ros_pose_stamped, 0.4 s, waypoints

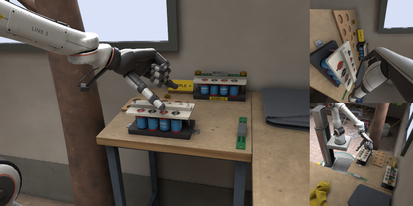R 451 -358 124, -16 -75 -64, 98 -22 2, 99, tips 21 -15 176, 22 149 176, 9 62 106, -14 57 94, -30 56 85. Base. Camera -345 -410 438, 91 11 -39, 9 -99 -7
pose: {position: {x: 0.4507, y: -0.3575, z: 0.1242}, orientation: {x: 0.709, y: 0.561, z: -0.328, w: 0.273}}
gripper: {position: 0.0985}
thumb: {thumb_x: 0.0213, thumb_y: -0.0146, thumb_z: 0.1755}
index: {index_x: 0.0216, index_y: 0.1488, index_z: 0.1760}
middle: {middle_x: 0.0087, middle_y: 0.0618, middle_z: 0.1056}
ring: {ring_x: -0.0140, ring_y: 0.0570, ring_z: 0.0942}
little: {little_x: -0.0301, little_y: 0.0557, little_z: 0.0846}
base: {forward: 0.0000, left: 0.0000, turn_left: 0.000}

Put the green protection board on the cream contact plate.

pose: {position: {x: 0.4507, y: -0.3604, z: 0.1287}, orientation: {x: 0.718, y: 0.553, z: -0.328, w: 0.266}}
gripper: {position: 0.0947}
thumb: {thumb_x: 0.0212, thumb_y: -0.0083, thumb_z: 0.1763}
index: {index_x: 0.0216, index_y: 0.1457, index_z: 0.1771}
middle: {middle_x: 0.0083, middle_y: 0.0623, middle_z: 0.1055}
ring: {ring_x: -0.0141, ring_y: 0.0571, ring_z: 0.0945}
little: {little_x: -0.0302, little_y: 0.0554, little_z: 0.0850}
